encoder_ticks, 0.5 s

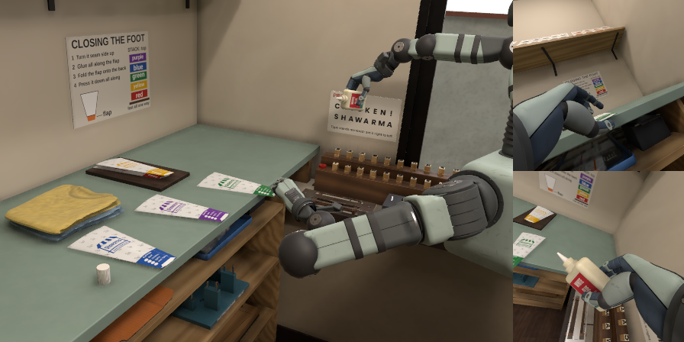R joints 158 19 23 85 13 -37 3, 582 -142 1035, -1 41 -91, 100 -1 -1, 23, tips 13 18 105, 18 54 106, 4 53 105, -11 52 102. L joints 63 53 76 117 -64 35 -113, 573 156 815, 82 -38 -43, -53 -23 -82, 15, tips 13 -20 104, 13 -59 105, 5 -37 62, -8 -34 56. Torso joints 531. Base. Camera -270 1051 1331, 68 -64 -35, -67 -74 4
3850,2267,2307,3016,2192,1622,2085,23,13,18,105,18,54,106,4,53,105,-11,52,102,2769,2651,2914,3379,1319,2448,757,15,13,-20,104,13,-59,105,5,-37,62,-8,-34,56,531,0,0,2048

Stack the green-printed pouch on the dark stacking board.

3850,2267,2307,3016,2192,1621,2085,8,13,33,101,17,46,103,4,48,104,-10,52,102,2682,2581,2939,3197,1226,2232,692,15,13,-19,104,13,-59,105,5,-37,62,-8,-34,56,531,0,0,2048
